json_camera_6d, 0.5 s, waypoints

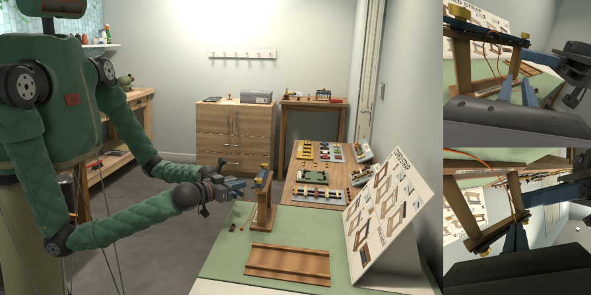R 67 122 1296, 85 -14 51, -53 -23 82, 2. L 56 163 1340, 53 24 -81, -85 14 -51, 20. Base. Camera 597, 1 -96 -27
{"right": {"position": [0.067, 0.122, 1.296], "rotation": [-0.005, 0.963, 0.269, -0.531, -0.230, 0.816], "gripper": 0.002}, "left": {"position": [0.056, 0.163, 1.340], "rotation": [0.008, -0.961, -0.276, -0.849, 0.139, -0.509], "gripper": 0.020}, "base": [0.000, 0.000, 0.000]}

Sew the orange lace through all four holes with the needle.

{"right": {"position": [0.067, 0.122, 1.296], "rotation": [-0.004, 0.963, 0.269, -0.531, -0.230, 0.816], "gripper": 0.000}, "left": {"position": [0.069, 0.166, 1.319], "rotation": [0.008, -0.961, -0.278, -0.849, 0.140, -0.509], "gripper": 0.020}, "base": [0.000, 0.000, 0.000]}
